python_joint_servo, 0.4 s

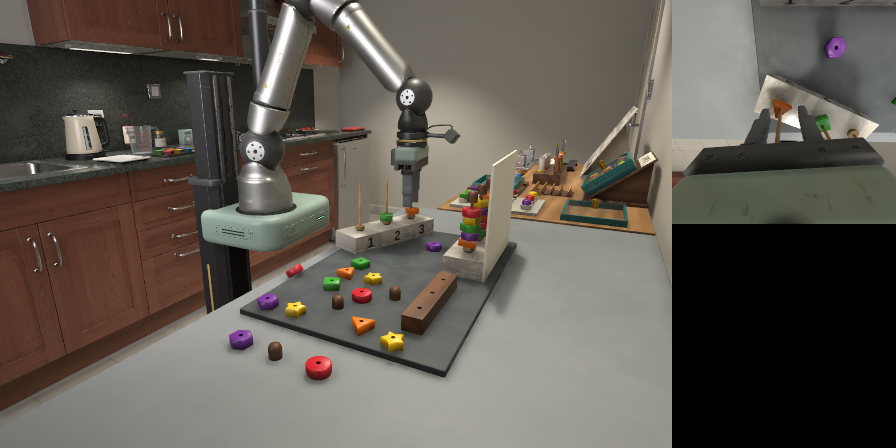R joints -19 15 -19 122 7 44 -8, 447 15 93, 0 0 -100, 6 -100 0, 40. Torso joints 502. Base. Camera 761 -892 314, -47 84 -28, 87 49 -2
arm.servo_j([-0.325, 0.265, -0.324, 2.127, 0.120, 0.767, -0.134])
arm.gripper.move(0.040)
torso.move(0.502)
base.move(0.000, 0.000, 0.000)

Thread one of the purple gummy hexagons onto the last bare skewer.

arm.servo_j([-0.354, 0.145, -0.362, 2.005, 0.060, 1.000, 0.069])
